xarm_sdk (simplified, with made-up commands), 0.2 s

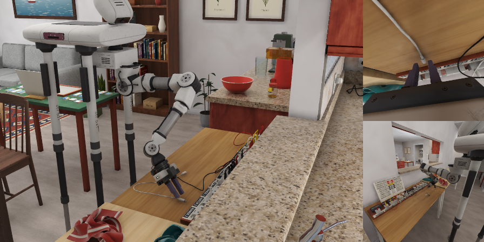R 684 -305 753, 63 -8 -77, 13 99 0, 24. Base. Camera 1321 -1523 1564, -43 84 -33, 89 45 -1
arm.set_servo_cartesian([683.7, -305.2, 753.5, 179.7, 39.4, 172.6])
arm.set_gripper_position(187)
base.move(0.0, 0.0, 0.0)

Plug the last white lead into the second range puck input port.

arm.set_servo_cartesian([690.9, -305.2, 739.5, 179.7, 39.4, 173.6])
base.move(-0.1, 0.0, 0.0)
